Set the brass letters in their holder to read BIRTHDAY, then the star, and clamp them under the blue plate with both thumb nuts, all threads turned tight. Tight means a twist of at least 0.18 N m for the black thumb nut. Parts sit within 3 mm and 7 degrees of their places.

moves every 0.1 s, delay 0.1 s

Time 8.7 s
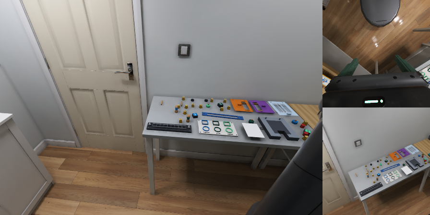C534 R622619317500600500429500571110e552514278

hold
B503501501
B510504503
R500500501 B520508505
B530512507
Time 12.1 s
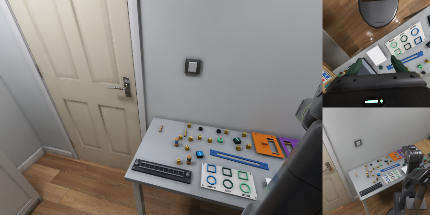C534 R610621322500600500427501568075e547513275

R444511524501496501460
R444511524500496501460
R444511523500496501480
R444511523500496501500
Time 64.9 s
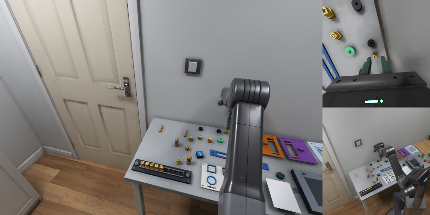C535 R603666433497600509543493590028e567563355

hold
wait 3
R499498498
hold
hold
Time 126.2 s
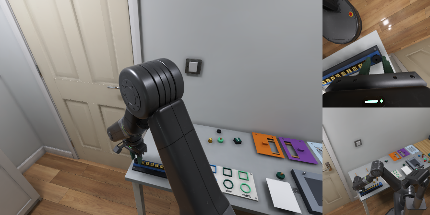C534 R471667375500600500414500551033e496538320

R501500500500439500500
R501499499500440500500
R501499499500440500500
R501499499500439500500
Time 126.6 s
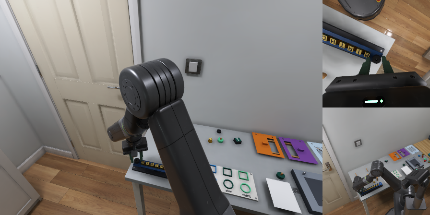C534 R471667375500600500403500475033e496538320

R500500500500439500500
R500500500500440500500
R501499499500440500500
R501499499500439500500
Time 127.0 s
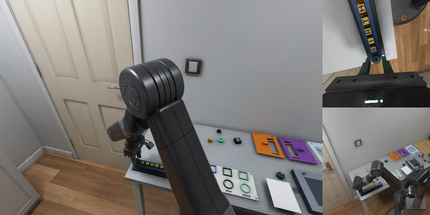C534 R470667375500600500469500405033e496538320

R501499500500439500500
R501500500500440500500
R501499500500440500500
R501499500500440500500
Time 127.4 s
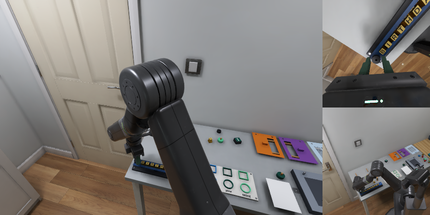C534 R471667375500600500555500416033e496538320

R500499500500439500500
R500500499500445501500
R501500499500454501500
R501499500501469500467
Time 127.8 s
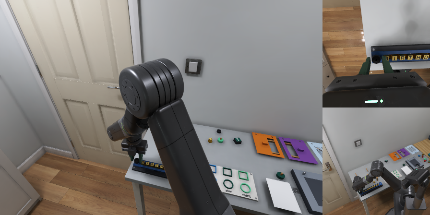C534 R470667375500600500598500478033e496538321

R501499500501486500500
hold
hold
hold
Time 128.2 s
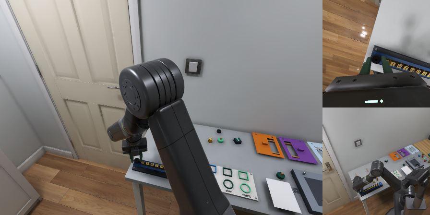C534 R470667375500600500599500515024e496538320

hold
R501499499500509500500
R501499499500526500500
R501499499499542500500
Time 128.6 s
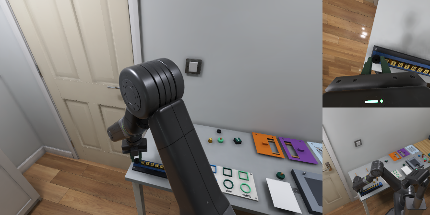C534 R471667375500600501599500510024e496538320

R501499499499553500500
R501499499500558500500
R501499499500560500500
R501499500500561500500
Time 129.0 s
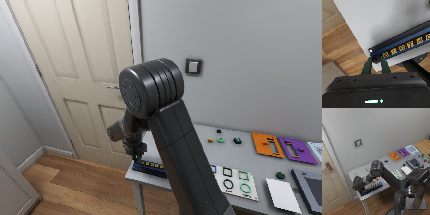C534 R471667375500600500574500433024e496538320

R501499500500561500500
R501499500500560500500
R501499499500560500500
R501499499500561500500
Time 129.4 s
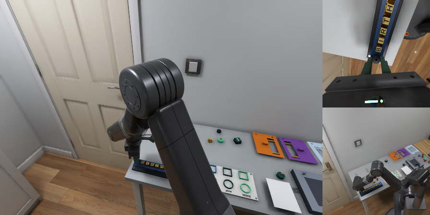C534 R471667375500600500506500400024e496538320

R501499500500561500500
R501499500500561500500
R501499500500560500500
R501499500500560500500
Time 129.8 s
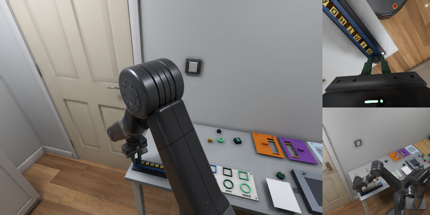C534 R471667375500600500418500442024e496538320

R501499500500561500500
R501499500500561500500
R501499500500560500500
R501499500500560500500
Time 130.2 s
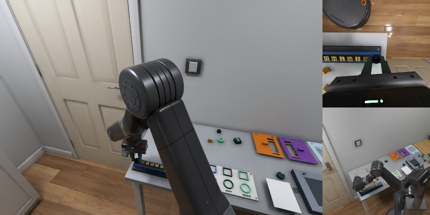C534 R471667375500600500404500527024e496538320

R501499500500561500500
R501499500500561500500
R501499500500561500500
R501499500500561500500
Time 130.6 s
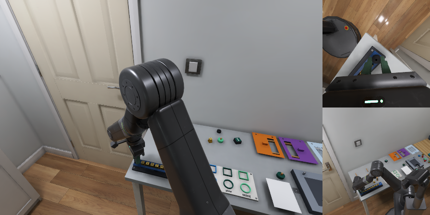C534 R470667375500600500461500592024e496538321

R501499500500560500500
R501499500500555500500
R501499500500546500500
R501499500500531500500
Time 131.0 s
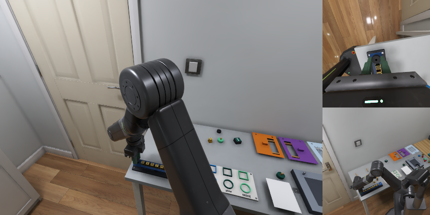C534 R470667375499600500542500591024e496538321

R501499500500514500500
hold
hold
R501499500500500500510
R501499500500500500509
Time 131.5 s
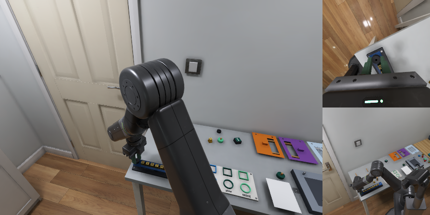C534 R470667375499600500559500581024e496538321

hold
hold
R501499499500497500500
R501499499500483500500
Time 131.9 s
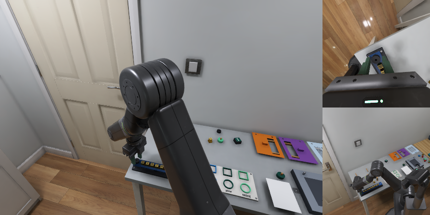C534 R470667375499600500559500581034e496538321

R501500499500466500500
R501500499500452500500
R501500499500443500500
R501500500500440500500
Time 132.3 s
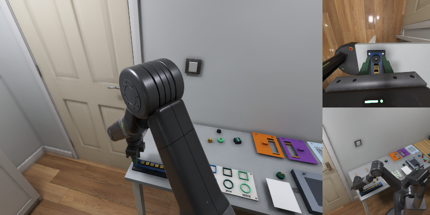C534 R471667375500600500508500600033e496538321

R501500500500440500500
R501499500500440501500
R500499499500439501500
R501499499500439500500
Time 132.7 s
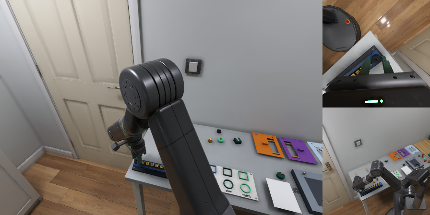C534 R471667375500600500436500576033e496538321

R501500499500440500500
R501500500500440500500
R501500500500439500500
R501499500500439500500
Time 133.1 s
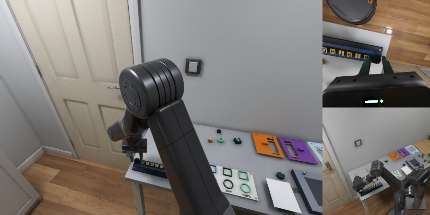C534 R471668375500600500400500498033e496538321

R500499499500440500500
R500499499500440501500
R501500499500439501500
R501499500500439500500
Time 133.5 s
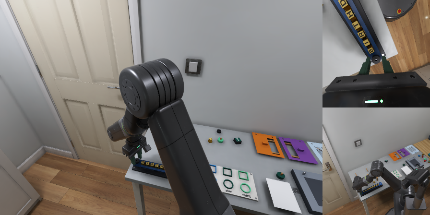C534 R470667375500600500439500421033e496538321

R501499500501440500500
R501500500501440500500
R501500499500439500500
R501499499500439500500
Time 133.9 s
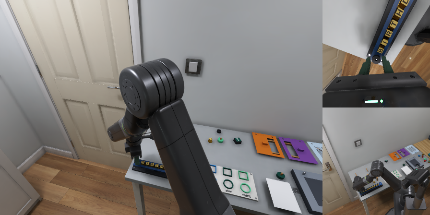C534 R471668375500600500535500406033e496538320

R501499500500440500500
R501499500500440500500
R500500500500441500500
R500500499500449500500
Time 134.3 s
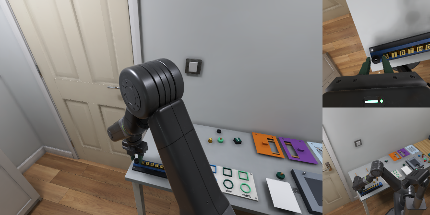C534 R471667375500600500595500468033e496538321

R501499499500461500467
R501499499500478501500
R501499500500492501500
hold
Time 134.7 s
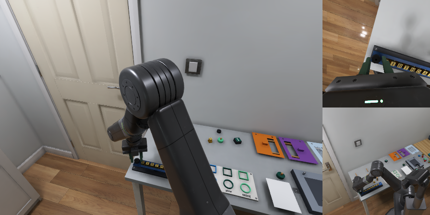C534 R471667375500600500599500515025e496538320

hold
hold
R501500500500503500500
R501500500500518500500
R501500500500535500500
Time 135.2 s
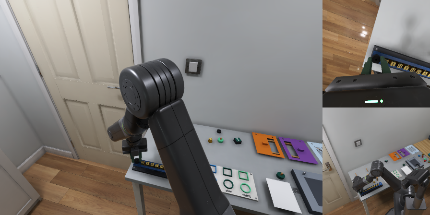C534 R471667375500600500599500514024e496538321

R501499500500548500500
R501499500500556500500
R501499500500560500500
R502499500500560500500
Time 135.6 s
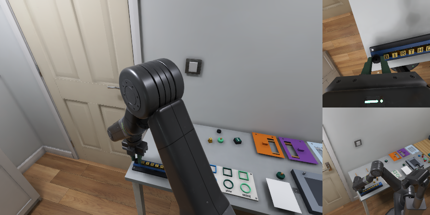C534 R470667375499600500587500451024e496538320

R502499500500560500500
R502499500500561500500
R502499500500561500500
R502499500500561500500
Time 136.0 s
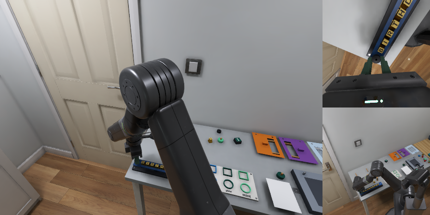C534 R470667375499600500528500404024e496538320

R502499499499560500500
R502499499499560500500
R502499499499561500500
R502499499499561500500
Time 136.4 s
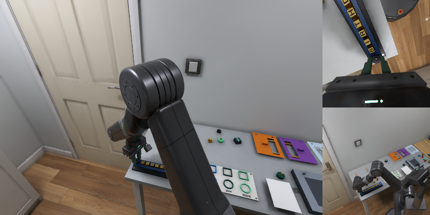C534 R470668375499600500434500425024e496538320

R502499499499561500500
R502499499499560500500
R501499499500560500500
R501499499500561500500
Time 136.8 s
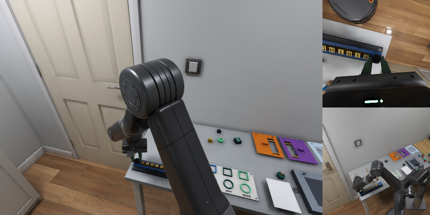C534 R471668375499600500400499505024e496538320

R501499499499561500500
R501499499499561500500
R501499499500560500500
R501499499500560500500
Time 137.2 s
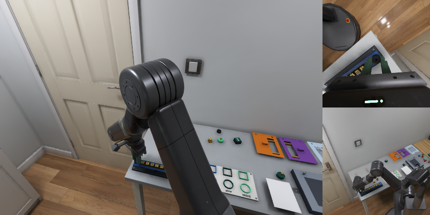C534 R471668375499600500442500581024e496538320

R501499499500561500500
R501499499500559500500
R501499500500551500500
R501499500500539500500
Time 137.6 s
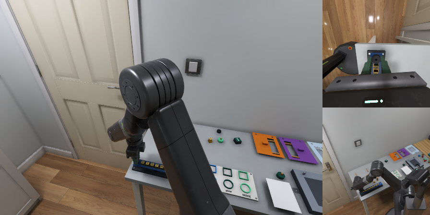C534 R471668375500600500526500597024e496538320

R501499500500522500500
R501499500500508500500
hold
hold
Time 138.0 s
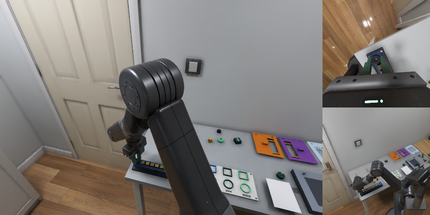C534 R471668375500600500559500581024e496538320

R501499500500500500510
R501499500500500500509
hold
hold
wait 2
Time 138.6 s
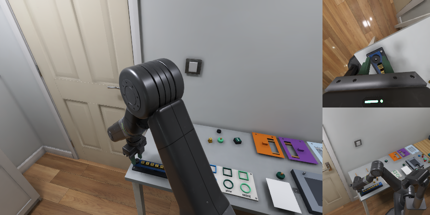C534 R471668375500600500559500581034e496538320

R501499499500497500500
R501499499500484500500
R500499499500468500500
R500499500500455500500
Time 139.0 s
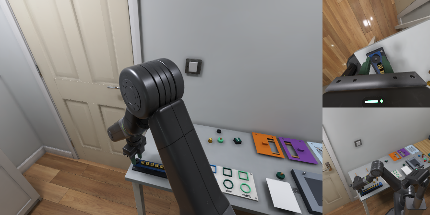C534 R471667375500600500551500586033e496538320

R501499500500447500500
R501500499500444500500
R501500499500444500500
R501499500500444500500
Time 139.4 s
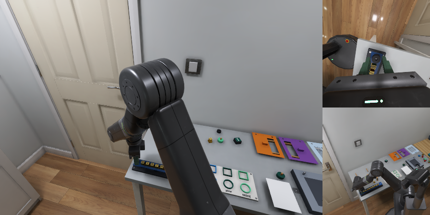C534 R471667375500600500480500598033e496538320

R501499500500444500500
R501499500500444500500
R501500499500443500500
R501500499500443500500
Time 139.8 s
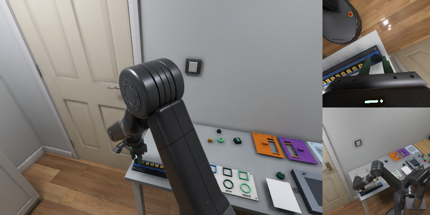C534 R471667375500600500414500552033e496538320

R500499499500444500500
R500499500500444500500
R501499500500444500500
R501500500500444500500
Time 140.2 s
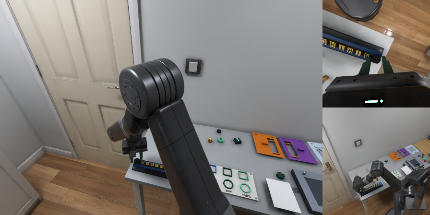C534 R470667375500600500404500471033e496538320

R501500499500443500500
R501500499500443500500
R501499500500444500500
R501499500500444500500
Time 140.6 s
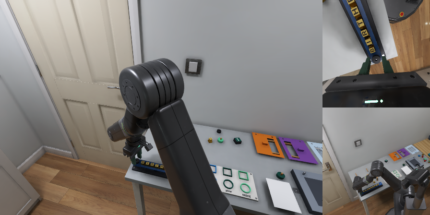C534 R471667375500600500457500410033e496538320

R501499500500443500500
R500499499500443500500
R500500499500445500500
R501500500500453500500
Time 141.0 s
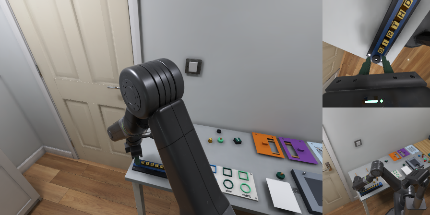C534 R471667375500600500538500408033e496538320

R501500500500464501467
R501500500500480501500
R501500500501493500500
hold
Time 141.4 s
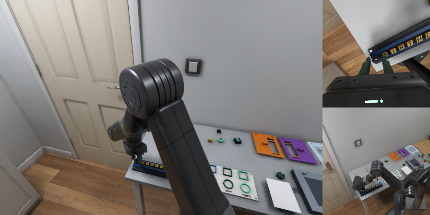C534 R471668375500600500580500440033e496538321

R501499499500500500500
hold
hold
hold
R501499499500517500500
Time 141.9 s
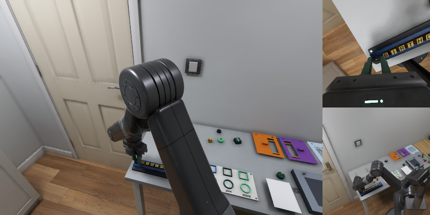C534 R471668375500600500581500441024e496538320

R501499499500535500500
R501499499500548500500
R501499499500555500500
R501499499500559500500
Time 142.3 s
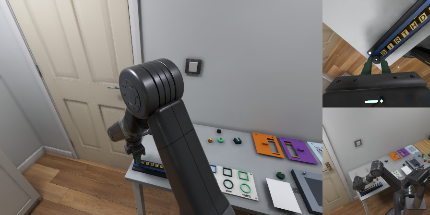C534 R471668375500600500548500412024e496538320

R500499499500560500500
R500499499500559500500
R500499500500559500500
R501499500500559501500
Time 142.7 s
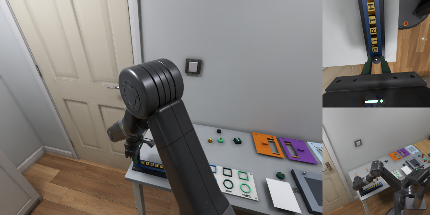C534 R471668375500600500464500407024e496538320

R501499500500560501500
R501499500500560500500
R501499500500559500500
R501499500500559500500
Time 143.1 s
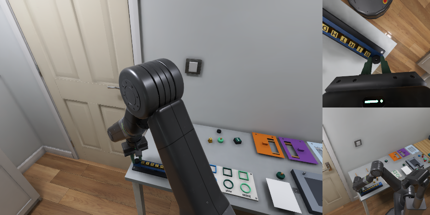C534 R471668375500600500409500458024e496538321

R501499500500559500500
R501499500500560500500
R501499500500559500500
R502499500500556500500
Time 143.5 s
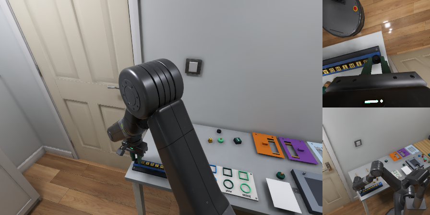C534 R470668375500600500415500552024e496538321

R502499500500552500500
R502499500500546500500
R502499500500541500500
R501499499500534500500
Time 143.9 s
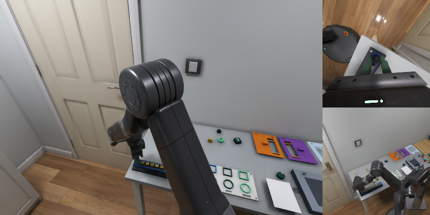C534 R471668375500600500466500594026e496538321

R500499499500526500500
R500499500500515500500
R501499500500506500500
hold
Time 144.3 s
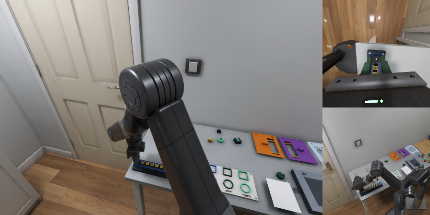C534 R471668375500600500510500599026e496538321

hold
R501499500500500500510
R501499500500500500508
hold
hold
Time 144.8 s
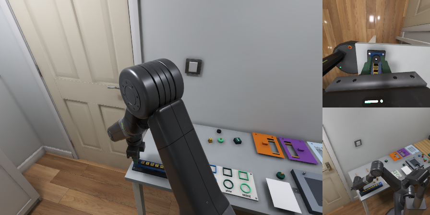C534 R471668375500600500513500599025e496538321

hold
hold
R501499499500499500507
R503495500500498500500
R508489503500495500500
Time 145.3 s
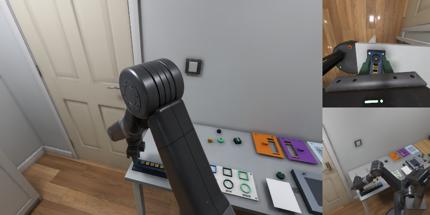C534 R471667375500600500512500599033e496538321

R519478509500488500500
R531470515500481500500
R543473521500475500500
R552483525500472500500
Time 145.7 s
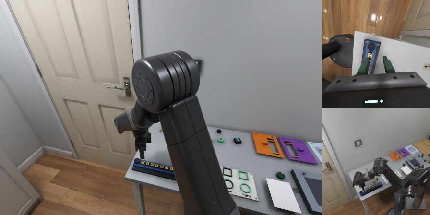C534 R480658380500600500491500600040e503534319

R557493528500471500500
R558497529500471500500
R558499528500471500500
R558500527500471500500
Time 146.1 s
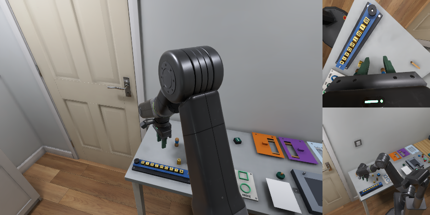C534 R501655390499600500455500589040e515532324

R558500528501470500500
R558500528501470499500
R558499528500471499500
R557499528500471500500
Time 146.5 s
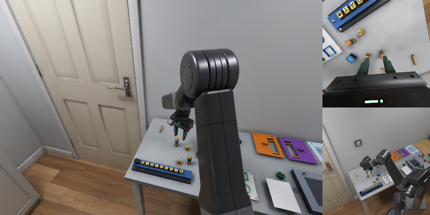C534 R526655402499600500422499562040e526535332

R557499528501471500500
R557500527501470499500
R558500527501470499500
R557499527500471500500
